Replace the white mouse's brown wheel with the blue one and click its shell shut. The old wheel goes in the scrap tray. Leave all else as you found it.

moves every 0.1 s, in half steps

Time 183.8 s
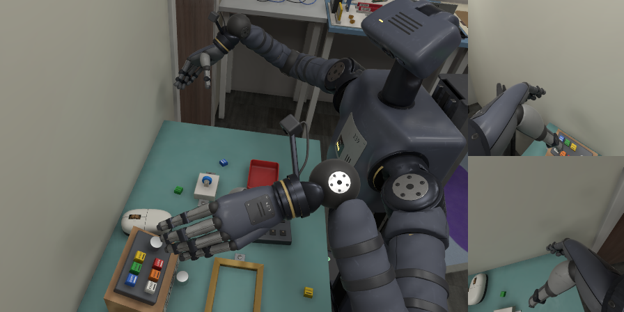C542 R476648491480565426418530548096t515488623i521606624m504606625r487607622l472604602e561658551 L490614339430566527561537570096t515512623i521394624m504394625r487393622l472396602e572641287

hold
Lm500502500
Li498500500m500519499r500511501l500502501
Li496500500m500544485r500542494l502524507
Li495500500m501555462r502563467l506554496
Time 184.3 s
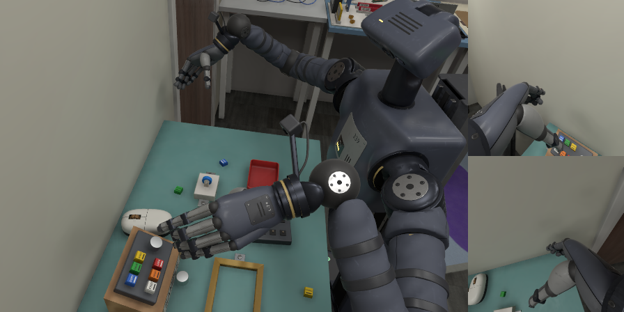C542 R476648491480565426418530548096t515488623i521606624m504606625r487607622l472604602e561658551 L490614339430565527561537570085t515512623i518395624m504428617r487423620l473411608e572641287

Lm502541456r503551448l507561468
Li498500500m502517469r502523457l505538455
Ll501511465
Lm500501494l500500486
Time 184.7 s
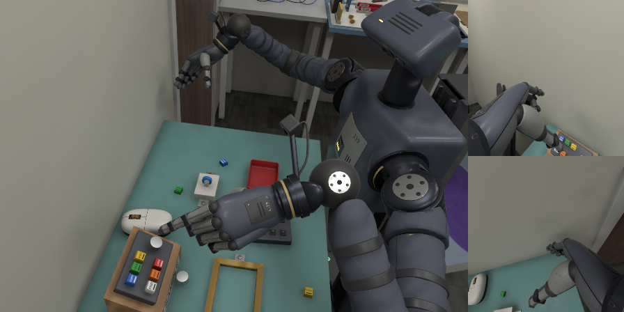C542 R476648491480565426418530548096t515488623i521606624m504606625r487607622l472604602e561658551 L490614339430565527561537570072t515512623i516395624m506456578r490461571l478462564e572641287

Lm500500496r500500498l500499494
Lr500500498
Ri501500500r500489501l500498501 Lr500500498
Ri502500500m501500500r500458494l502476507 Lr500500498
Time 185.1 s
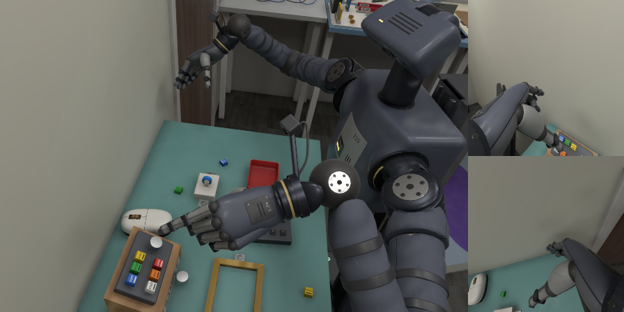C542 R476648491480565426418530548096t515488623i522605624m504606625r487599622l472602603e561658551 L490614339430565527561537570072t515512623i515395624m506456575r490461568l478461560e572641287

Ri502500500m502500500r502437467l506446496
Rm502500500r503450448l507439468 Lr500500498
Rr502477457l505462455 Lr500499499
Rl501489465 Lr500499499
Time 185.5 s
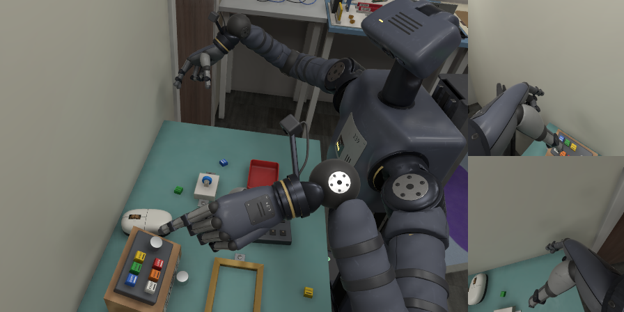C542 R476648491480565426418530548096t515488623i523606624m506606625r490540572l479538570e561658551 L490614339430565527561537570072t515512623i515395624m506456575r490460567l478461560e572641287

Rl500500486
Rr500500498l500501494
R500496500r500500498 L500496500
R500486500r500500498e500488500 L500486500e500488500
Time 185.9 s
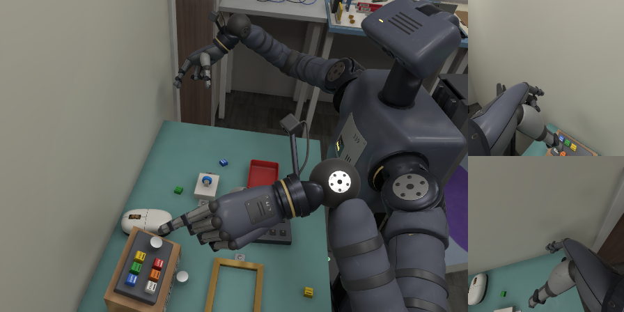C542 R476648491480565426418530548096t515488623i523606624m506606625r490539569l478539560e561658551 L490614339430565527561536570072t515512623i515395624m506456575r490460566l478461560e572641287

R500474500r500500498e502474499 L500474500e502472499
R500464500e503462501 L502464499e504460499
R502454499r500500498e498456501 L502454499e496458501
R502446499r500501499e496454499 L500448500e491456503
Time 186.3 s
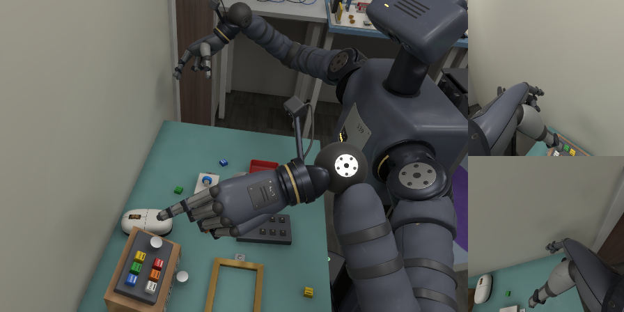C542 R476638491480565426418530548096t515488623i523606624m506606625r490539567l478539560e560650551 L490605339429565527561537570072t515512623i515395624m506456575r490460566l478461560e571634287

R500450500r500501499e496454499 L500450500e492456503
R498458501e498458501 L500456500e496458501
R500462500e500462500 L501462502e500462500
R500462500e502462499 L501462502e502462499
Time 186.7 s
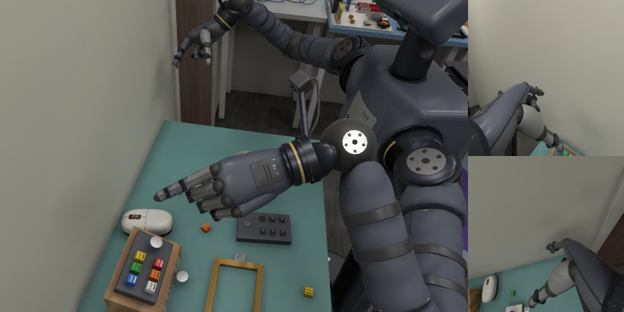C542 R476629491480565426418530548096t515488623i523606624m506606625r490540566l478539560e560641551 L490595339430566527561536570072t515512623i515395624m506456575r490460566l478461560e570625288

R500460500e502460499 L500460500e504458499
R500456500e500456500 L500456500e502456499
R500454500e500456500 L500456500e500456500
R500456500e500456500 L500456500e500456500
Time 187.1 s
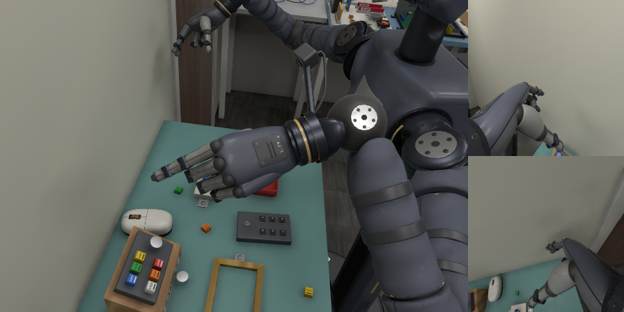C542 R476619491480565426418530548096t515488623i523606624m506606625r490540566l478539560e560631551 L490585339430566527561536570072t515512623i515395624m506456575r490460566l478461560e570615288

R500456500e501456502 L500456500e500456500
R500460500e503460501 L500460500e502460499
R500462500e503460501 L502462499e504460499
R500466500e504464501 L500466500e508462497
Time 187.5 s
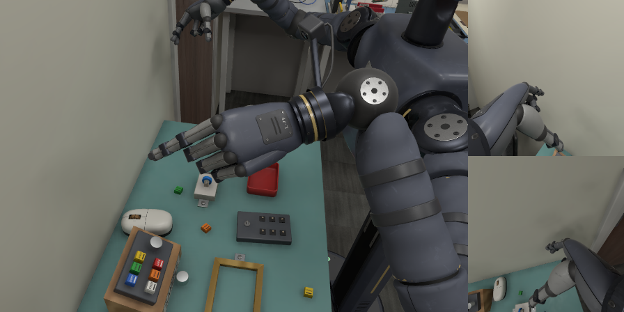C542 R476610491480565426418530548096t515488623i523606624m506606625r490540566l478539560e560622551 L490577339430565527561537570072t515512623i515395624m506456575r490460566l478461560e571606288

R502476499e506470500 L500476500e511466496
R502490499
hold
hold
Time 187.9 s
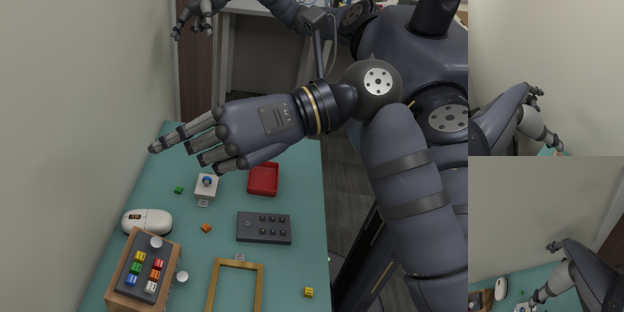C542 R476608491480565426418530548096t515488623i523606624m506606625r490540566l478539560e561618551 L490575339430566527561537570072t515512623i515394624m506456575r490460566l478461560e572601287

R498498501
L500498500
hold
B500500508
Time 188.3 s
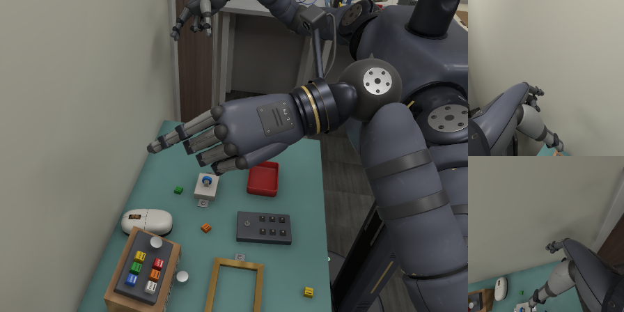C542 R476608491480565426418530548096t515488623i523606624m506606625r490540566l478539560e561618551 L490575339430566527561536570072t515512623i515394624m506456575r490460566l478461560e572601287

B500500525
R499500496 L501500497 B500500543
L502500493 B500500553
B500500553
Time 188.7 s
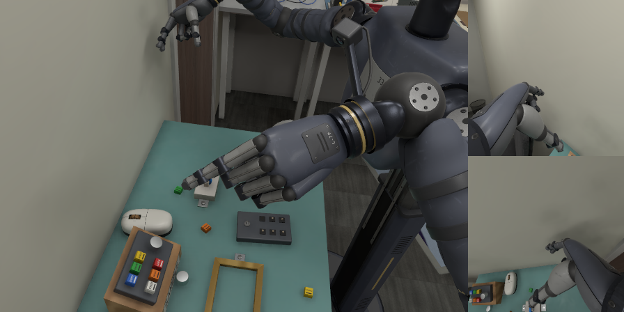C542 R468609472490565424412530537096t515488623i523606624m506606625r490540566l478539560e547618545 L502575324427566518551537578072t515512623i515394624m506456575r490460566l478461560e588601284

B500500545
B500500528
hold
R501500508 L496498508
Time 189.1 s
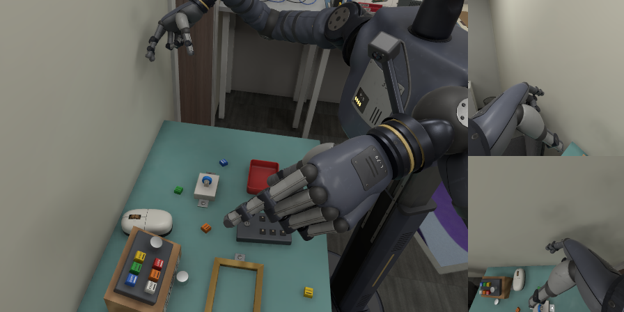C542 R465608462495565424410530531096t515488623i523606624m506606625r490540566l478539560e535618538 L510575316425565513546536581072t515512623i515394624m506456575r490460566l478461560e601601282

hold
hold
hold
hold
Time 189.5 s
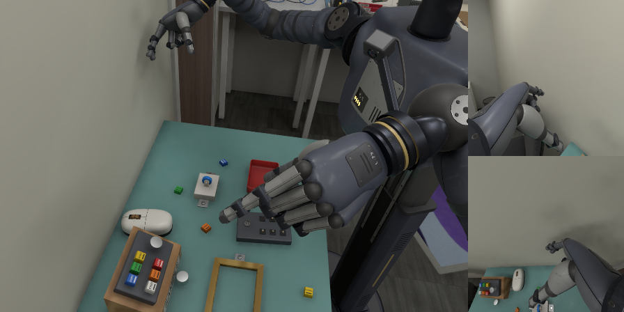C542 R466608463495565424410530531096t515488623i523606624m506606625r490540566l478539560e536618539 L509575317426565513546536581072t515512623i515394624m506456575r490460566l478461560e600601282

hold
hold
R503504501492496496500t500502501i500496501m500498500 L496504508497504497500t500498501i500502501
R506510498485492492500t500505501i500492501m500495500 L492510513491510492500t500490502i500510502
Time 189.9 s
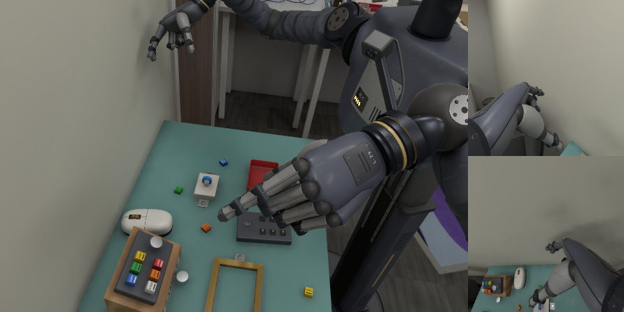C542 R466609463498562421410533528096t515489623i523603625m506605625r490540566l478539560e537619539 L509575318427567513548537579070t515511623i515396624m506456575r490460566l478461560e599602283

R508518497475490489500t500504501 L487516519488516489500t500495501i500505501m500500499l501500499
R509522497467486484500t500507501i501496500m500495500 L484520527485518486500t500484504i500514503m500500497r500500497l501500498
R513528496459484478500m500495500 L483524531482520485500t500497500i500498499m500501500r501500500l501500500
R515534493451482472500i500498500m500499500l501500499e525572473 L481526532480524486500t500500499m500500501r500500501
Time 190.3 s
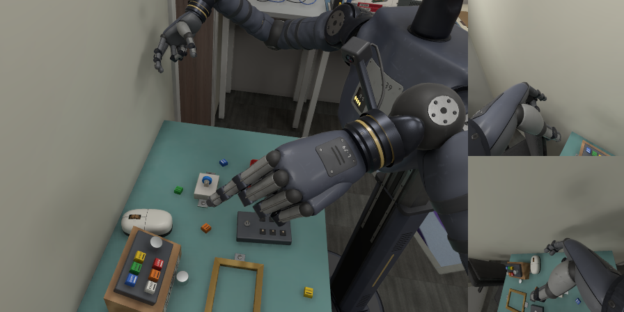C542 R469613461514537408414550507086t515497625i524597625m506599625r490540566l478539560e542627538 L506580324436576514563540566051t515499626i516409628m506457574r490460565l479461559e595602283

R516540492445484468500t500510502i500494501m500495501r500500498l501500498e525582460 L479526532480526486500r500500501l500500501
R517540488442486465500t500502500i500498500m500498500r500500499l500500499 L481528532479524488500t500501499
R516542486443488462500t500507501i500497501m500495500r500500498l500500499 L481530532479524488500
R516542486444490460500t500495499i500504500m500500499r500500501l500500501 L482530534479526488500i500494498
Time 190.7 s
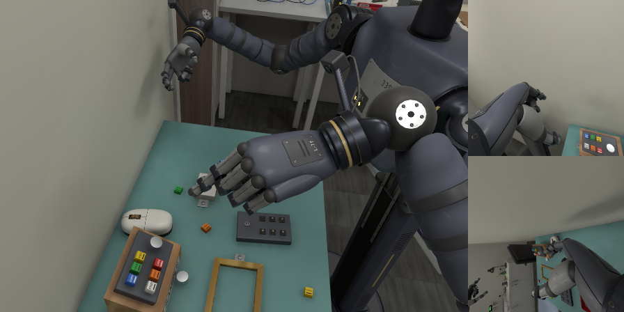C542 R473621458528489404431567473077t515502626i524593626m506595625r490540565l479539559e547644529 L502587331447584513578542546055t515502624i516407627m506456575r490460566l479461560e589604284

R516540484445494457500m500501500 L480530534480526490500t500488501i500504500m500500498r500500499l500500499
R515538482447496455500i500503499 L482532534480526492500t499499500i499494498m500501500r499500500l501500500
R514538480450498453500 L482536534480526492500i499495498r500500501l501500500
R514538480452500451500 L482536534480526492500m500500501r500500501l500500501
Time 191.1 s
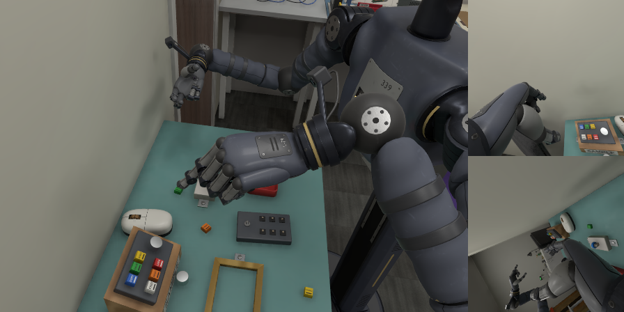C542 R476627455518445418457570443084t515497625i524597625m506597625r490540566l479539560e556657518 L498595338456589509588542523052t515499625i515408627m506457574r490460566l479461560e584606286

R514538480453502448500 L482536534481526494500i500495498
R514536478457502447500 L482536534482526496500t500501500i500495498
R512534479458504445500 L482538535480528496500i500495498
R512532479460506444500 L482540535480528496500t501494500i500497499r500500499l500500499
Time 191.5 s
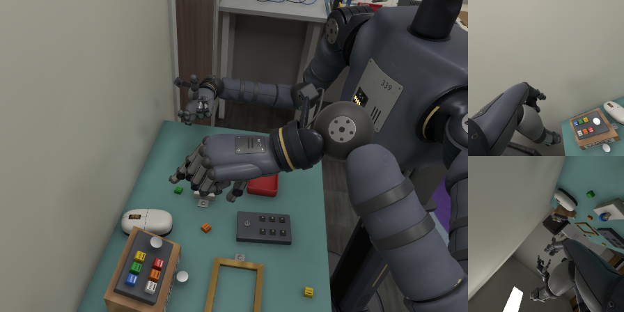C542 R478634452486420442483560422085t515497625i524597625m506597625r490540566l479539560e568665508 L494603346460592504592540497054t515501625i515407627m506456575r490460567l479461560e580609288

R511530477464506443500 L481540536480528498500t501481500i500510501m500500497r500500497l500500497
R509528478465506440500 L481542536480526498500t501470499i501523501l501500497
R508528478467508439500 L482544535481526500500t500507500i500492498m500500501r500500501l501500501
R505526477471508438500 L482544535482528502500m500500502
